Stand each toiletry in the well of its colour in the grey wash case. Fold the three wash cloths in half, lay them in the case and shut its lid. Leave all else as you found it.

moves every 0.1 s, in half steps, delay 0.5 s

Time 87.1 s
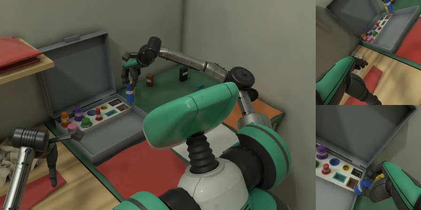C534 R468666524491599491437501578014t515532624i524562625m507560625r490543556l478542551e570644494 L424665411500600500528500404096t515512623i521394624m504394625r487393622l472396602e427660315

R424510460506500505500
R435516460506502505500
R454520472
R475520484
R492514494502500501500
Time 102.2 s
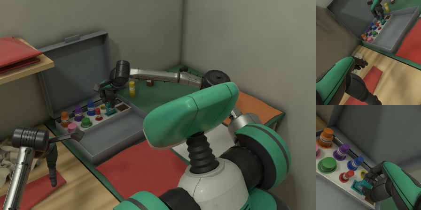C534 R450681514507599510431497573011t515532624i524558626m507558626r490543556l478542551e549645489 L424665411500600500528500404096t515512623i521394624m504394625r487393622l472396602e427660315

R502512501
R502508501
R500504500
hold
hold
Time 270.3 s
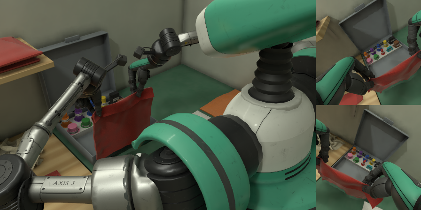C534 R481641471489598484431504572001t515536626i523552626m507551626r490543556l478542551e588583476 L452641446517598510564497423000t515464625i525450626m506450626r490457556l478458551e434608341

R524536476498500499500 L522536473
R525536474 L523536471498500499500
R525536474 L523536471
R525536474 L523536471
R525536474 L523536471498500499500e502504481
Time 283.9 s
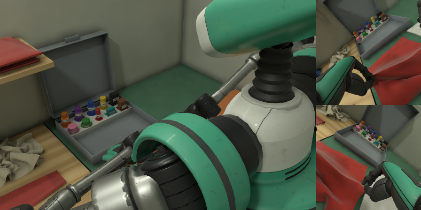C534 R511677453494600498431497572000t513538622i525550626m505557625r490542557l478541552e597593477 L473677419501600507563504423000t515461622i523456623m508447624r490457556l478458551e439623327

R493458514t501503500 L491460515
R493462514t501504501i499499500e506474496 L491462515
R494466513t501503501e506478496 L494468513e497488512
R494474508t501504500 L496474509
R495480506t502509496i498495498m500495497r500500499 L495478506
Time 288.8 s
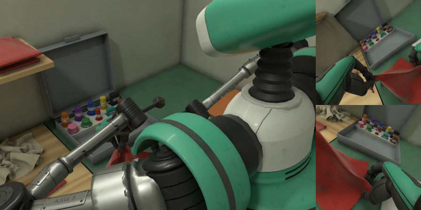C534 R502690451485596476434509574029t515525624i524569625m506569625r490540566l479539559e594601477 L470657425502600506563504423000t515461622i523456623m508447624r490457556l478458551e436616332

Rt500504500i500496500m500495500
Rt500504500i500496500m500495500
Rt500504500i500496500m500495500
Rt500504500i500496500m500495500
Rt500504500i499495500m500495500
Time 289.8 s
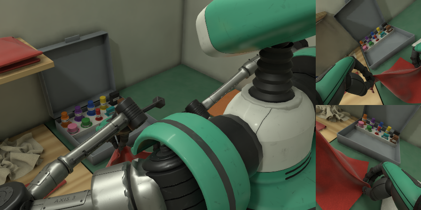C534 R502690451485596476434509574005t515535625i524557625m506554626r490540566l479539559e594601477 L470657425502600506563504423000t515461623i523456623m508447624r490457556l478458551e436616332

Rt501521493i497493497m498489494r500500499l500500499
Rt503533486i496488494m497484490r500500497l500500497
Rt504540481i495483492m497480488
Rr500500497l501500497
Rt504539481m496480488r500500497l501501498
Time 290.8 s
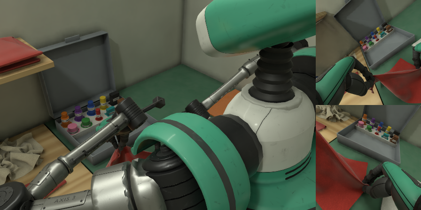C534 R502690451485596476434509574000t516536626i524551626m508551627r491540563l479539556e594601477 L470657425502600506563504423000t515461623i523456623m508447624r490457556l478458551e436616332

R502494501501500498500
R503488504r500501499l500501499 L499500502
R506482507504498497500r500501499
R507474510505498498500l500501499 L496498503
R507468512506498496500r500502499 L496498503
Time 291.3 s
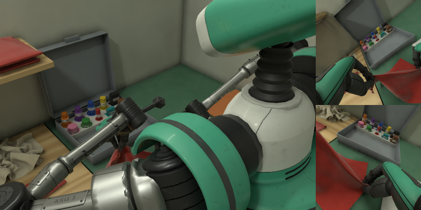C534 R502690451485596476434509574000t516537626i524551626m507551627r490540558l479540553e594601477 L470657425502600506563504423000t515461623i523456623m508447624r490457556l478458551e436616332

R507464512506498496500 L496498505498500499500
R507464514507498494500 L497500505
R507464514508498497500 L497498505
R504464515508498497500 L496498505
R505464513506498496500e507472499 L496498505
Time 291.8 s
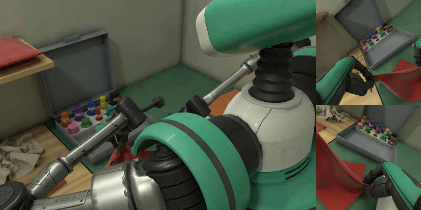C534 R504686453487597478433508574000t516537626i524551626m507551627r490541557l478542551e596599477 L470657426501600506563504423000t515461623i523456623m508447624r490457556l478458551e436616333

R502462514507500494500
R501462516509500495500 L498498504501500498500
R498464514508498497500 L496500505
R498464514508498497500 L496500505
R498462514509498495500 L496500505498500499500
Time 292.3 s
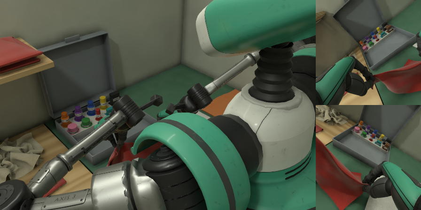C534 R505676457490598484432505573000t516537626i524551626m507551627r490543556l478542551e599593477 L469657427502600505563503423000t515461623i523456623m508447624r490457556l478458551e436616334

R498464514
R497468512506498496500 L496498503
R498474510506500496500 L498498504
R499480506505500498500
R498490504
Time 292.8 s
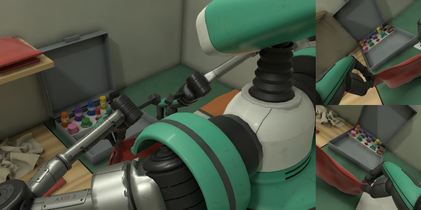C534 R505667461494599491431502573000t516537625i524551626m507551627r490543556l478542551e600587476 L468657428503600506563503423000t515461623i523456623m508447624r490457556l478458551e436616334

R499496502
Ri495483492
hold
hold
hold
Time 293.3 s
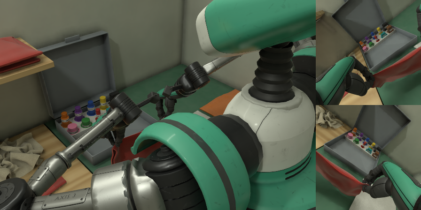C534 R505660464496600496431500572000t516537625i524551626m507551627r490543556l478542551e600583476 L467657429503600505563502423000t515461623i523456623m508447624r490457556l478458551e436616335

hold
hold
hold
hold
R498496504 L496496503
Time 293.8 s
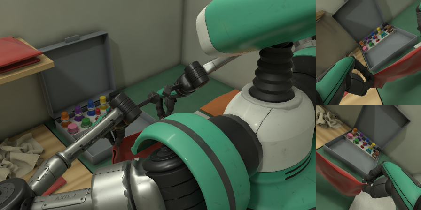C534 R505660464496600496431500572000t516537626i525551626m507551627r490543556l478542551e600583476 L467657429503600505563502423000t515461623i523456623m508447624r490457556l478458551e436616335

R497494507 L494494508
R491488514 L491488515
R488482521 L490484522498500499500
R483478527 L485480526
R481476531 L481476531
R481478531e491484500 L480476533
R481478531 L480480533
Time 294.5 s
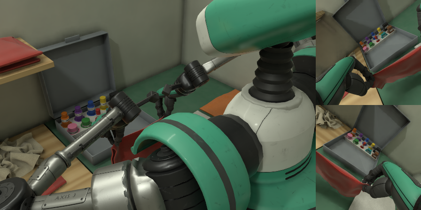C534 R504660465497600496431500572000t516537626i525551626m507551627r490543556l478542551e600583476 L467656430503600505564502423000t515461623i523456623m508447624r490457556l478458551e436616335

R478480532 L478482532
R476482533502500501500 L478482534
R475486535 L477486535
R473490534501500503500 L475490535e501490521
R473492534501500503500 L473492534502500501500e500490518
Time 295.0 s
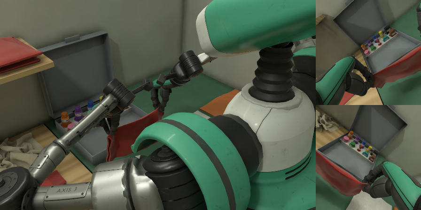C534 R500655472497600496431500572000t516537626i525551626m507551627r490543556l478542551e599580475 L463651437504600504564501423000t515461623i523456623m508447624r490457556l478458551e436614341

R474494532 L472494531
R474498532502500501500 L472498531502500501500
R471500533 L471500533504500502500
R472506531503500504500 L472506531
R473512529 L473510529
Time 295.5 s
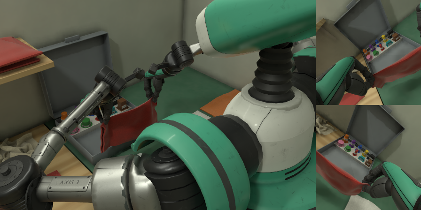C534 R494651481496600497431500572000t516537625i525551626m507551627r490543556l478542551e595579475 L457647446504600504563501423000t515461623i523456623m508447624r490457556l478458551e437613347

R480522524 L478522523503500504500
R485530517504500502500 L485532517
R493538510 L493540510
R496542503501500503500 L496540503
R500544500e493514501 L500544500502500501500
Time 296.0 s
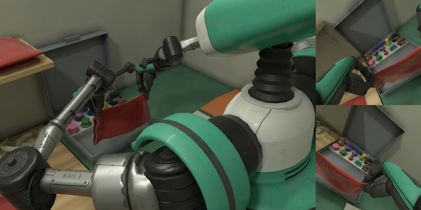C534 R487651489495600498431498572000t516537625i525551626m507551627r490543556l478542551e589580476 L449647455503600505563502423000t515461623i523456623m508447624r490457556l478458551e438613352

R500544500501500503500 L498544499
R496542505504500502500 L496542503504500502500e504510497
R493540510504502502500 L491540509
R488536516503502504500 L486534516505500504500
R482532520505500504500 L482532520505500504500
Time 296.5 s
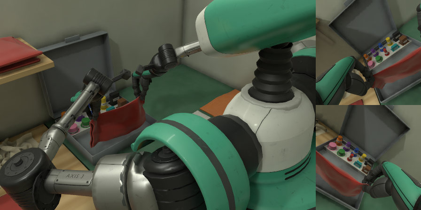C534 R483659493494600499431496572000t516537625i525551626m507551627r490543556l478542551e584584476 L446656459502600506563504423000t515461623i523456623m508447624r490457556l478458551e439616353

R481530522505500504500 L481530522505500504500
R481530522505500504500 L481532522505500503500
R481530522505500504500 L481530522505500504500
R481530522505500504500 L481530522505500504500
R481530522506500505500 L479530521506500505500
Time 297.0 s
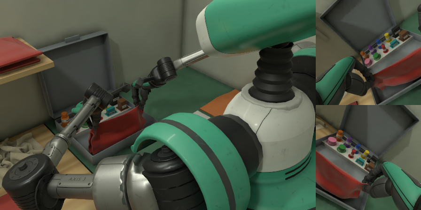C534 R482670495492600501431494572000t516537625i525551626m507551627r490543556l478542551e581589476 L444666461500600509563507423000t515461623i523456623m508447624r490457556l478458551e440619353

R480530524506500505500 L481530522506500505500
R480530524506500507500 L478528523506500505500
R480526524506500507500 L480526524508500506500
R484524521507500508500 L482524520508500506500
R484520519508500506500 L484520519508500506500
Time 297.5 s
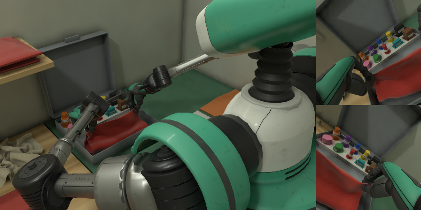C534 R476678501489599505431489572000t516537625i525551626m507551627r490543556l478542551e575595475 L439674467497599512563512423000t515461623i523456623m508447624r490457556l478458551e443623357

R489514515505502504500 L487514514
R491506509503502504500 L494508508504498502500
R496504503 L496502503
L498500499502500501500
hold
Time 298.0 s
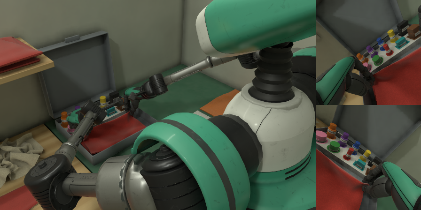C534 R471685508483598510432481571000t516537625i525551626m507551627r490543556l478542551e570602473 L433682473492598518562519424000t515461623i523456623m508447624r490457556l478458551e446626361

hold
Lt503474488i495512494
Rt502528487i496490495m498487491r500499502l500499501 Lt502481492i498505497m497509495r500501502l500501501
Rt500508496i499506500m499503497r500499504l501499503 Lt500498499i501492501m498498499r500502506l500501503
Rt499493499i500513501m500513498r500499506l501497506 Lt500509502i501482502m499489501l501503506
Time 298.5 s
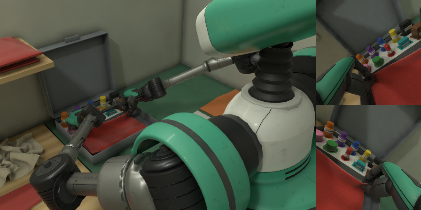C534 R469688510481597512433478571000t516537625i525551626m507551627r490543556l478542551e568606472 L431684475490597521562522425000t515461622i523456623m508447624r490457556l478458551e448627362

Rt499490499i500514500m502514499r500499505l501498507 Lt500512502i501484501m499489501l501502507
Rt499488500i500510499m502512499r500500502 Lt500512502i500483501m499490501r500500502
Rt500494500i500503499m501504500r500500502 Lt500505500i499493500m500497500r500500502
Rt500499501i500499500r500500502l500500501 Lt500501500r500500502
Rm499498501l500500501 Lm500501500r500500502
Rt500501500r500500502 Lr500500502
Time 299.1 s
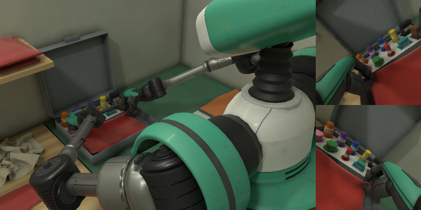C534 R469688510481597513433478571003t516538624i524558626m505556625r490541560l479540554e568606472 L431684475490597521562522425000t515461622i524449624m507443625r490459561l478460554e448627362

Rm500499500
Rr500499501 Lr500500501
hold
R500498500t500497500i500502500m500503500 Lt500504500i500497500m500497500
R501494498t500496500i500504500m500505500 L500496500498500499500i500496500m500496500
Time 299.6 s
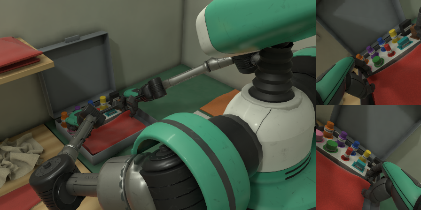C534 R469688510481597513433478571022t515528625i524566626m507566625r490541564l479539559e568606472 L431684475490597521562522425022t515472624i523435625m507435625r490459564l479461559e448627362

R501488498498500499500t500496500 L500492500
R501480498495500496500 L503484499496500498500e493484506
R502472496494498493500 L504478497494500495500
R501470494494498493500 L501474498492500494500
R502470496494500495500 L501476498494500495500
R501476498495500496500 L501480498495500496500
R501484498497500496500 L501488498497500496500
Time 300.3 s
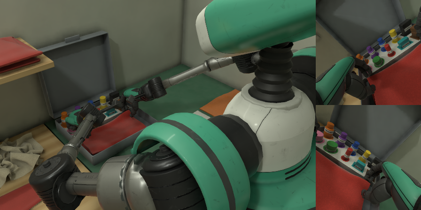C534 R469687510481597512433478571028t515525624i524569626m507569625r490540566l479539560e568605473 L431684475491597520562522425029t515475624i523431625m506431625r490459566l479461559e448627362

hold
hold
hold
R510498498t500496500i500504500m500504500 L510496498t500504500i500496500m500496500
R521494497 L522494495498500499500
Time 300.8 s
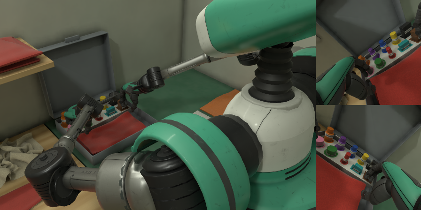C534 R469680509486599507431485571030t515524624i524569626m507570625r490540566l479539560e568598473 L432678474495599515563515424030t515475624i523431625m506431625r490459566l479461559e446623363

R543490494499498497500 L541490493496502498500
R560486490 L558488490
R577482487497498496500e568468514 L574484488496502498500
R585480483497498496500e581468511 L584484486496502500500
R592482483498496495500 L588486486494504499500
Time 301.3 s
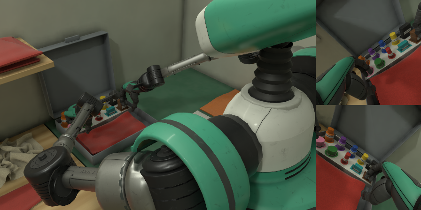C534 R471679508487599507431486571034t515523624i524571626m507572625r490540566l479539560e569598474 L433677474495599515563514424033t515477624i523429625m506429625r490459566l479461559e446623363

R593488486498498495500 L591492485e507502512
R592494488498498495500 L590496487495502497500
R592498488498498495500e595508490 L589502489
R595506490 L590508492496502498500
R596512492497498496500 L589512493496502500500
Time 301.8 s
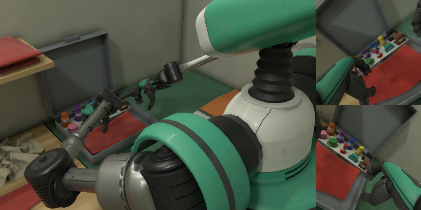C534 R488675505489599506430488570037t515521624i524573626m507574625r490540566l479539560e584592477 L450674471496599512562511422037t515479624i523427625m506427625r490459566l479461559e446624363

R594516493497498496500e591518472 L590514496
R592518492498500495500 L590516496
R594518493 L588518495496500498500e535514534
R591516494499498497500 L587516494
R592518492499498497500 L587516494497502501500
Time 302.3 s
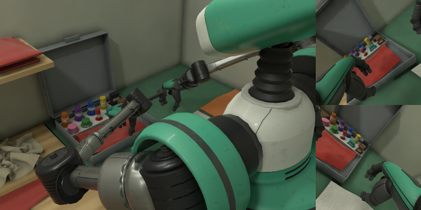C534 R512675502492600504429491569037t515521624i524573626m507574625r490540566l479539560e608592475 L474674468498600508561508421037t515479624i523427625m506427625r490459566l479461559e449626367

R594520493500500496500 L589518493497502501500
R594518493500500496500 L589518493
R589520493 L587518494496500498500
R576528494499500497500 L572528496e545512526
R557536496 L554534497
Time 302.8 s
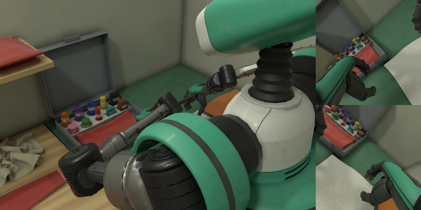C534 R536679500495600503427494569037t515521624i524573626m507574625r490540566l479539560e630595466 L497679466498600506560506420037t515479624i523427625m506427625r490459566l479461559e458630375

R532534497 L529534498
R512526499 L512526499
R500512500 L500512500
L498504499
hold
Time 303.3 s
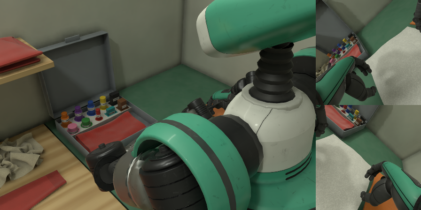C534 R558685498497600503427496569037t515521624i524573626m507574625r490540566l479539560e646598451 L518685465498600503560504420037t515479624i523427625m506427625r490459566l479461559e471635382

hold
R500500500
hold
R500502500498500499500 L500502500
R500506500 L500506500
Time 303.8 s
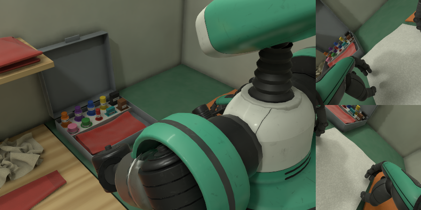C534 R561690498497600503427496569037t515521624i524573626m507574625r490540566l479539560e647598451 L520689465499600503560504420037t515479624i523427625m506427625r490459566l479461559e474637383

R500512500499500497500 L500512500
R498518499499500497500 L500516500498500499500
R497518501497500496500 L500518500
R497518501 L500518500
R498512499 L499514502
R500508500498500499500 L500510500
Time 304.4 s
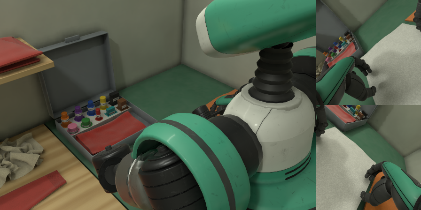C534 R561691498498600502427497569037t515521624i524573626m507574625r490540566l479539560e646598451 L520690465499600503560504420037t515479624i523427625m506427625r490459566l479461559e474637383

Ri500501500 Li501500501
R500508500
Rt501500501 Lt501501501
hold
Rt501503500i500498500m500498501 Lt501498500i500504500m500502500
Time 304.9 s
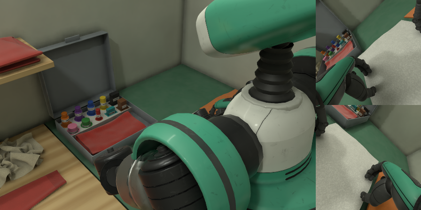C534 R561694498500600501427499569038t514520624i524573626m506573625r490540566l479539560e644598454 L520694465499600503560503420038t514480624i523427625m506427625r490459566l479461559e475638382

Rt501506500i500495500m500496501 Lt501495500i500506500m500505500
Rm500495500 Li500507500
Rt501502500i500495500m500494500 Li500508499m500505500
Ri500494500m500494500 Lt501499500i500508499m500506500
Ri500494499m500494499 Li500508499m500506500
Ri500493499m500499499 Li500507500m500506500
Ri500493499 Li500506500m500507500
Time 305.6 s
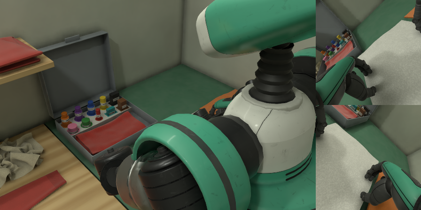C534 R560694498500600500427500569036t514520625i523571626m506572626r490540566l479539560e643598455 L520693465499600503560503420036t514479625i524429626m506428626r490459566l479461559e475638382

Li500507499m500507499
Rt501505499i500499500m500499500 Li500509499m500502499
Rt502517497i499493498m500493498r500500499l500500499 Li499508499
Rt503529492i498487496m499487496r500500497l500500497 Li499506499
Rt504536488i498482494m499484494l501500497 Lt502484497i498508496m499508497r500500499l500500499
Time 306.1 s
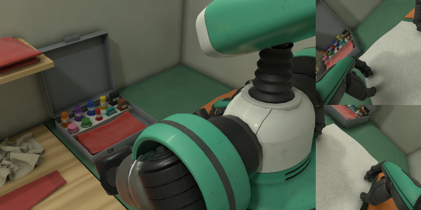C534 R560694498500600501427500569034t514519625i524567626m506569625r490540566l479539560e643598455 L520693465499600503560503420031t514480625i524436626m506433626r490459566l479461559e475638382

Ri498483494m499487495r500500497 Lt503472493i497515494m499514495r500500497l500500498
Ri498486495m500491497r500500497l501501497 Lt504463487i496519492m499517493l501500497
Rt502516493i498485495 Lt504469488m499512495r500500497
Rt502517492i497484495m500491497r500500497l500500498 Li497515494m500508497r500500497l501499497
Rt502518491i497483494m499490496r500500497l500500498 Lt502477490
